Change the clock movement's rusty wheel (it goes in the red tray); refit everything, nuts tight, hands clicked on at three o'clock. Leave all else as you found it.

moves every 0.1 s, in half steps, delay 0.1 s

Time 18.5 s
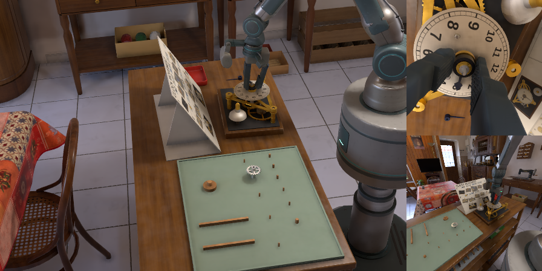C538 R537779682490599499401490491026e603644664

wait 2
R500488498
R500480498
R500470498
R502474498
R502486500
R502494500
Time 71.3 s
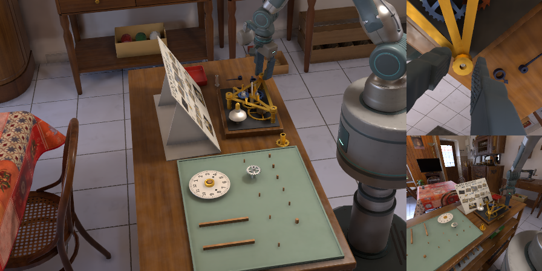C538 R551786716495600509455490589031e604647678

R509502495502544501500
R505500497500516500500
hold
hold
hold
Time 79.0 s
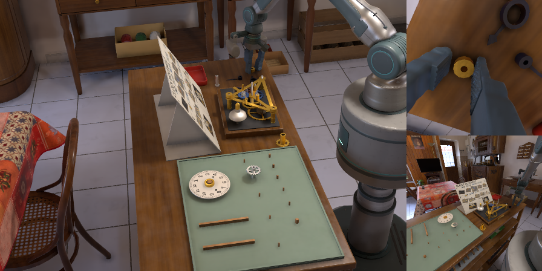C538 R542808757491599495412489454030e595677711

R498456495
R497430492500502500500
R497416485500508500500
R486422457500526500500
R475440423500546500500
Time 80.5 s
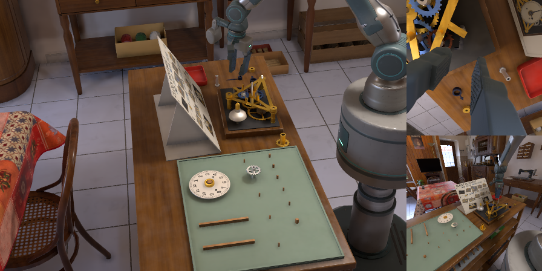C538 R523773700492599507426489566030e597649669

R471474408500556500500
R476486422499548501500
R487508453497528500500
R496526484498510499500
R502522501
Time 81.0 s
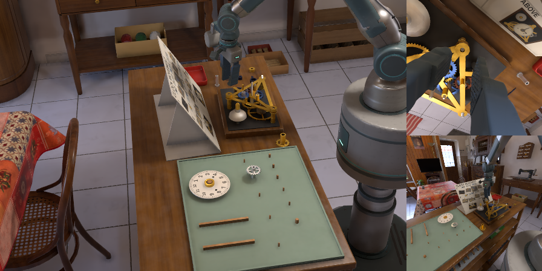C538 R517773684495599509452489587030e594650661

R502508501
hold
hold
R503514499
R503530499
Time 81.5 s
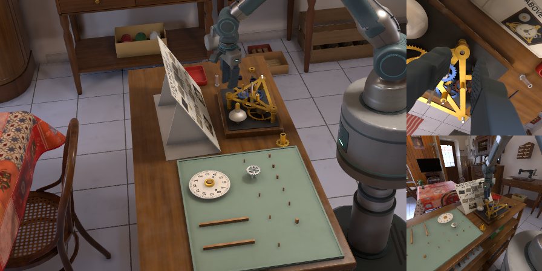C538 R517774684495599509452490587030e593650661

R503544499
R501548498
R501542498
R502530496
R505514496
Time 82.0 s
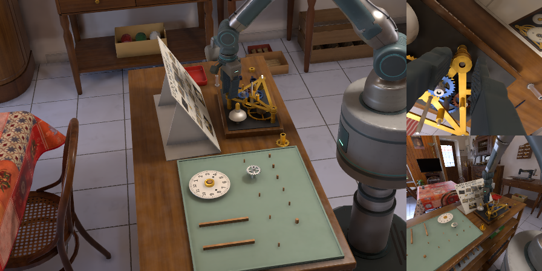C538 R517787684496599509452490587030e587655663

R506504494
hold
hold
hold
R503498499500500500469
hold
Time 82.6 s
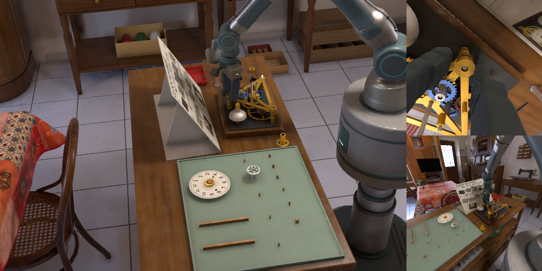C538 R518787684495599509452490587030e587655663

hold
hold
hold
hold
R500496496500470500500
R498496492500438500500
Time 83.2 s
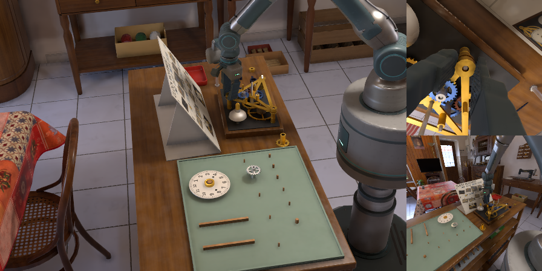C538 R518787683495599509452490587023e587655663

R498496489500412500500
R498496487500396500500
R499496486500390500500
R502496486500388500500
R504496484498388501500
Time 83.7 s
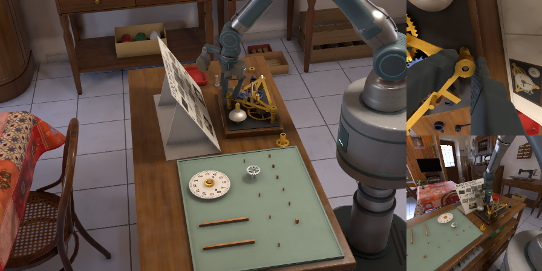C538 R516787681490599502402490517023e588655664

R507496485498388500500
R510496485500388500500
R513496488500388500500
R513496489498388499500
R515496492499388499500
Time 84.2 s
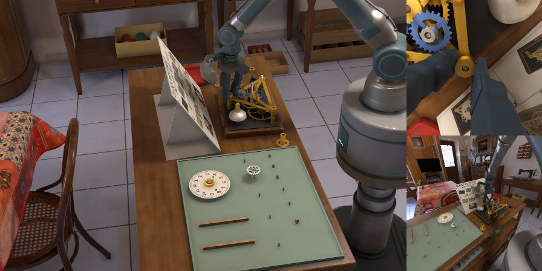C538 R517787679492599493427490432023e587655665

R515496494499388498500
R518496497499388498500
R516496499500388500500
R516496502500388500500
R515496505500388500500
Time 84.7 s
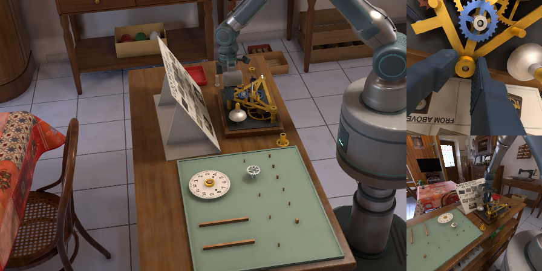C538 R520787677503599490531490405023e585657666

R515496506501388498500
R511496508501388498500
R509496510500388500500
R506496510500388500500
R504496511500388500500
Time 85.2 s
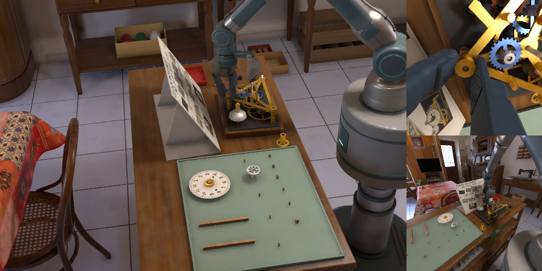C538 R522787680510600497597490478023e584658664

R501496510502388500500
R499496510502392500500
R498496508500406500500
R497496505500424500500
R499496502500456500500
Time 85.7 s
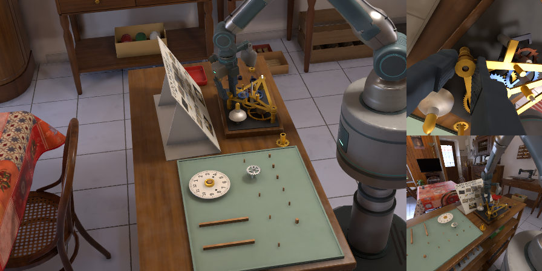C538 R522787683508600506575490566023e585657663

R500496500500484500500
hold
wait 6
R502496496500500500510
R502496496500500500508
hold
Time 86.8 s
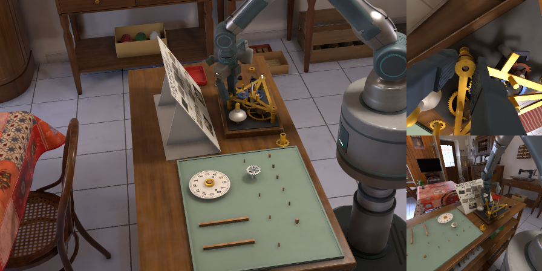C538 R522787683507599507565490575023e585657663

R500496497
R503494497500516500500
R509490498500544500500
R514490495500574500500
R513494490500596500500
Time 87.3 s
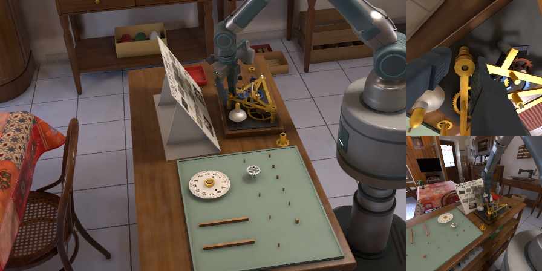C538 R522787683508599506576490565031e585657663

R509498485500608500500
R504498484501610498500
R501498484500612498500
R497498482500612500500
R494498483500612500500
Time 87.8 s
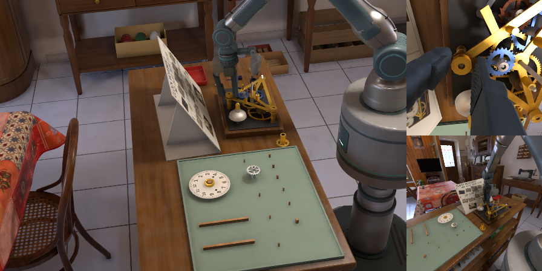C538 R524786679510599498596489475031e585657664

R491496487500610500500
R490496490500610500500
R489498491500612500500
R487498495499612502500
R486498498499610502500
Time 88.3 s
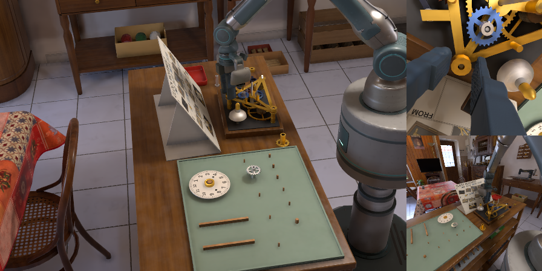C538 R521786676503599490518490402031e586656665

R486496501500610500500
R486498504500612500500
R488498508500612500500
R490498511500612500500
R492496512501612501500
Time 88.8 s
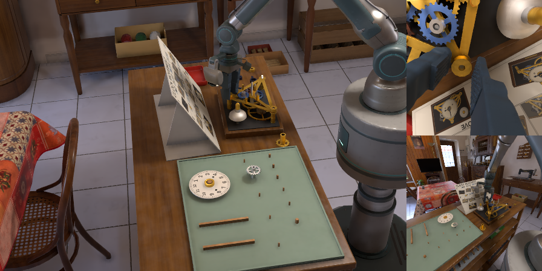C538 R516786678493599493426490434031e587655665

R495496514502610501500
R498496514502610501500
R503498515500612500500
R506498514500612500500
R509498513502612500500
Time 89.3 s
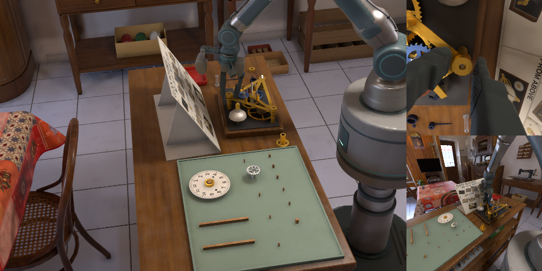C538 R515786681490599502402490519031e588655664

R510498509502604499500
R514502503500588500500
R513504501500560500469
R507502500502528501500
hold
